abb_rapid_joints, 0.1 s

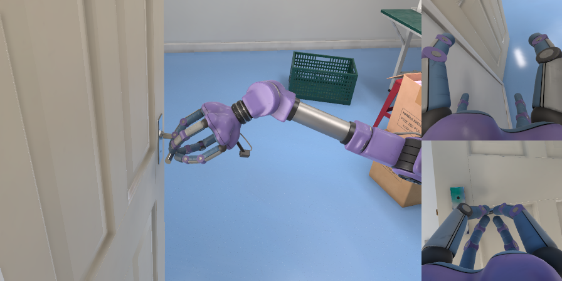R joints 11 52 98 -121 63 101, 699 -428 1035, 73 40 -56, 12 73 67, 18, tips 0 -20 180, 18 0 179, 0 18 179, -18 -2 179. L joints -35 49 97 139 -46 16, 402 344 746, 55 -69 -47, -64 -71 29, 195, tips 0 110 179, 110 0 179, 0 -110 179, -110 0 179. Camera 326 428 1670, 26 -80 -54, -94 -35 6
T_ROB_R: MoveAbsJ [10.9,51.6,97.8,-121.3,63.2,100.5], vmax, fine, tool0;
T_ROB_R: g_MoveTo 18.1;
T_ROB_R: Set_thumb [0.0,-20.1,179.9];
T_ROB_R: Set_index [17.9,0.0,179.2];
T_ROB_R: Set_middle [-0.3,17.6,179.1];
T_ROB_R: Set_ring [-18.1,-2.0,179.1];
T_ROB_L: MoveAbsJ [-35.3,48.6,96.6,139.0,-45.9,16.2], vmax, fine, tool0;
T_ROB_L: g_MoveTo 195.4;
T_ROB_L: Set_thumb [0.0,109.8,178.8];
T_ROB_L: Set_index [109.9,0.0,178.8];
T_ROB_L: Set_middle [0.0,-109.9,178.8];
T_ROB_L: Set_ring [-109.9,0.0,178.8];

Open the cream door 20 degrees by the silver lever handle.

T_ROB_R: MoveAbsJ [10.7,51.9,98.2,-122.0,62.8,101.2], vmax, fine, tool0;
T_ROB_R: g_MoveTo 15.5;
T_ROB_R: Set_thumb [0.0,-17.6,175.5];
T_ROB_R: Set_index [24.4,0.0,179.2];
T_ROB_R: Set_middle [-0.3,24.1,179.1];
T_ROB_R: Set_ring [-15.1,-14.0,172.6];
